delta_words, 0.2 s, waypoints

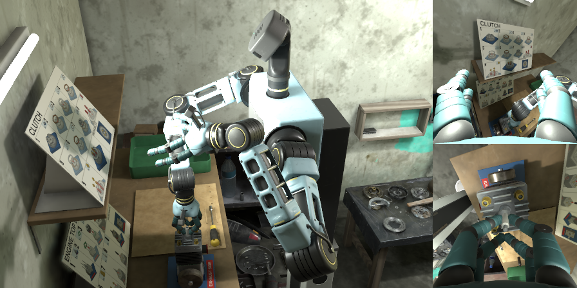R -128 1073 1125, 1 99 10, -99 0 12, 5, tips 18 -10 130, 19 11 130, -19 5 130, -19 -6 130. L -136 610 953, -82 32 47, 41 -24 88, 112, tips 19 66 131, 19 -66 131, -19 -66 131, -19 66 131. Base. Camera 1305, -2 55 83, 100 3 0

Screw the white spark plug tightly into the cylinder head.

R away 1 cw 1 close 5t500506498i500491496m500492496r500508496 L left 1 away 1 tipaway 0 B500500500
